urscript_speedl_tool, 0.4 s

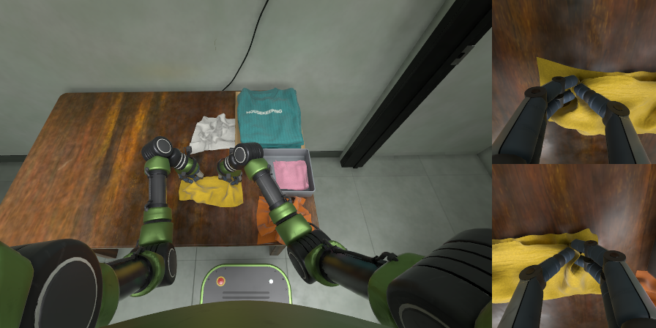R -58 832 399, 2 100 6, 100 -2 -1, 0, tips 0 -7 145, 12 5 147, -12 3 147. L -217 832 406, -1 100 6, 100 1 -9, 0, tips 0 9 146, 12 -4 147, -12 -4 147. Base. Head 0 60. Camera 859, 0 87 50, 100 0 0

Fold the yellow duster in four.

speedl(in_tool([0.012, 0.000, 0.019, 0.01, -0.10, -0.18]), a=5) # right
rq_move(255) # right
set_thumb([0.000, 0.000, 0.000]) # right
set_index([0.000, 0.000, 0.000]) # right
set_middle([0.000, 0.000, 0.000]) # right
speedl(in_tool([0.012, -0.004, 0.019, -0.01, -0.10, 0.27]), a=5) # left
rq_move(255) # left
set_thumb([0.000, 0.000, 0.000]) # left
set_index([0.000, 0.000, 0.000]) # left
set_middle([0.000, 0.000, 0.000]) # left
set_base([0.000, 0.000, 0.000])
set_head([0.00, 0.00])
